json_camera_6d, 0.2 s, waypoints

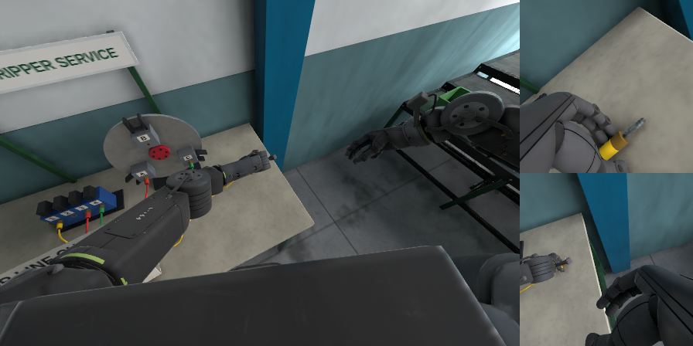R 243 -41 448, -68 64 36, 7 -43 90, 27, tips 13 19 104, 20 59 106, 5 59 105, -8 34 55, -18 33 50. L -54 -16 826, 0 53 84, 65 64 -40, 27, tips 13 -19 105, 20 -59 105, 5 -59 105, -8 -34 55, -18 -33 50. Base. Camera 702, 0 -53 -85
{"right": {"position": [0.243, -0.041, 0.448], "rotation": [-0.732, -0.636, -0.245, 0.072, -0.430, 0.900], "gripper": 0.027, "thumb": [0.013, 0.019, 0.104], "index": [0.020, 0.059, 0.106], "middle": [0.005, 0.059, 0.105], "ring": [-0.008, 0.034, 0.055], "little": [-0.018, 0.033, 0.050]}, "left": {"position": [-0.054, -0.016, 0.826], "rotation": [0.756, -0.553, 0.350, 0.654, 0.639, -0.405], "gripper": 0.027, "thumb": [0.013, -0.019, 0.105], "index": [0.020, -0.059, 0.105], "middle": [0.005, -0.059, 0.105], "ring": [-0.008, -0.034, 0.055], "little": [-0.018, -0.033, 0.050]}, "base": [0.000, 0.000, 0.000]}

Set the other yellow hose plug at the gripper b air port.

{"right": {"position": [0.243, -0.041, 0.448], "rotation": [-0.732, -0.635, -0.245, 0.073, -0.430, 0.900], "gripper": 0.027, "thumb": [0.013, 0.019, 0.104], "index": [0.019, 0.060, 0.105], "middle": [0.005, 0.059, 0.105], "ring": [-0.008, 0.034, 0.054], "little": [-0.018, 0.033, 0.050]}, "left": {"position": [-0.054, -0.016, 0.825], "rotation": [0.756, -0.553, 0.350, 0.655, 0.639, -0.405], "gripper": 0.021, "thumb": [0.013, -0.023, 0.105], "index": [0.020, -0.056, 0.105], "middle": [0.005, -0.055, 0.105], "ring": [-0.008, -0.034, 0.055], "little": [-0.017, -0.033, 0.049]}, "base": [0.000, 0.000, -0.001]}
